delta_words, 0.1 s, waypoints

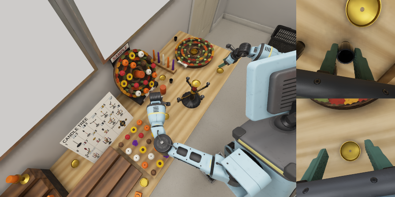R 493 1010 817, -33 91 26, 63 0 78, 70. L -45 1073 456, 0 100 -1, -40 -1 -92, 30. Base. Camera 1113, -9 88 46, 99 11 0

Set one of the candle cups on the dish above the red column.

R near 1 L right 38 up 66 away 31 ccw 8 close 29 B500500500
